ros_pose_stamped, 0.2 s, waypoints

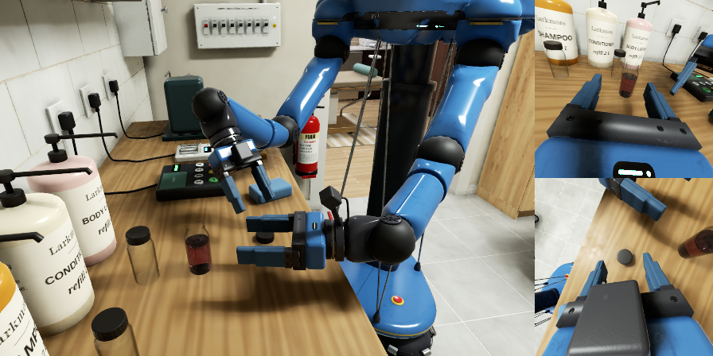R 709 -66 80, 15 62 -77, 97 -24 0, 66. L 826 17 90, 48 -87 -7, -87 -49 0, 75. Camera 1172 309 423, -72 -53 -44, -59 81 -1
right_pose: {position: {x: 0.7089, y: -0.0658, z: 0.0803}, orientation: {x: -0.741, y: -0.579, z: -0.267, w: 0.211}}
right_gripper: {position: 0.0660}
left_pose: {position: {x: 0.8262, y: 0.0167, z: 0.0899}, orientation: {x: 0.630, y: -0.371, z: 0.589, w: 0.346}}
left_gripper: {position: 0.0750}

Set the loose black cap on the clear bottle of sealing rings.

right_pose: {position: {x: 0.7078, y: -0.0659, z: 0.0735}, orientation: {x: -0.741, y: -0.579, z: -0.267, w: 0.211}}
left_pose: {position: {x: 0.8264, y: 0.0167, z: 0.0831}, orientation: {x: 0.630, y: -0.371, z: 0.589, w: 0.346}}
